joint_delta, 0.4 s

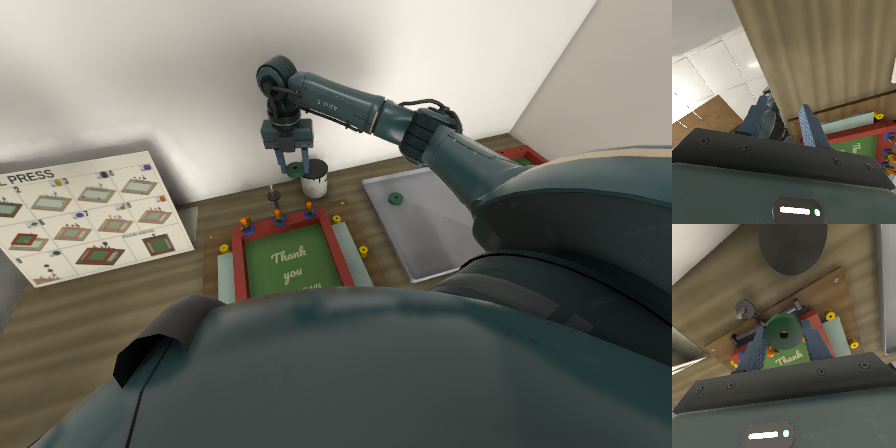R joints 71 29 -64 75 -110 102 -111, 554 -189 983, -1 -1 -100, -49 -87 1, 48. L joints 88 87 -83 129 -87 95 -92, 318 351 1036, -1 1 -100, 71 -71 -1, 45. Torso joints 445. Base. Head -31 53. Camera 93 -38 1365, 52 -31 -80, -51 -86 0

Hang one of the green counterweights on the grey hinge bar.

R565335456244483446268491 L500500500500501500500500 B500500500
